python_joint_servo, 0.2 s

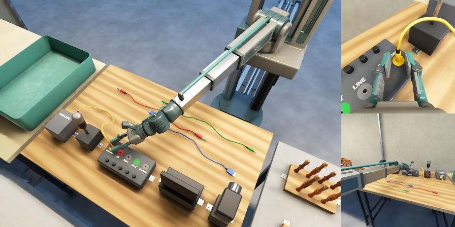R joints 17 83 164 164 -53 -33 -119, 945 -373 74, 64 -64 -42, -71 -71 0, 28. Torso joints 591. Base. Camera 1201 61 954, -49 -28 -83, -49 87 -1
arm.servo_j([0.295, 1.454, 0.164, 0.164, -0.921, -0.568, -2.083])
arm.gripper.move(0.028)
torso.move(0.591)
base.move(0.000, 0.000, 0.000)

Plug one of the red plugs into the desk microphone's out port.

arm.servo_j([0.290, 1.463, 0.156, 0.156, -0.911, -0.582, -1.998])
